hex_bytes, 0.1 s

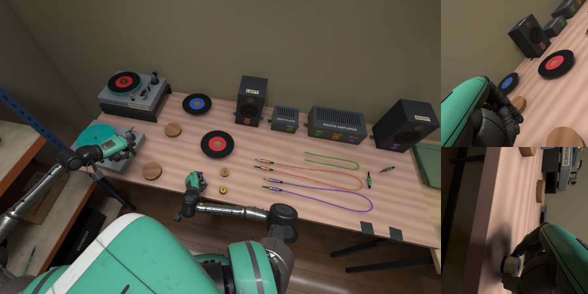R -72 898 398, 55 71 44, -62 0 78, 11, tips 16 29 124, 15 66 125, 6 44 71, -10 40 64, -21 39 57. L -340 719 439, 23 94 25, -63 34 -70, 0, tips 21 -44 80, 18 -48 125, 6 -44 75, -10 -40 66, -22 -39 60. Base. Camera 913, 1 84 55, 100 -1 0

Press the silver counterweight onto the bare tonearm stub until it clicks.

8028097FE7FA80C806FFF7FA7B381E7F984981F8008008008008008008048027F2800800800800800800FFF800800800800800800800800800800800800800800800800800800
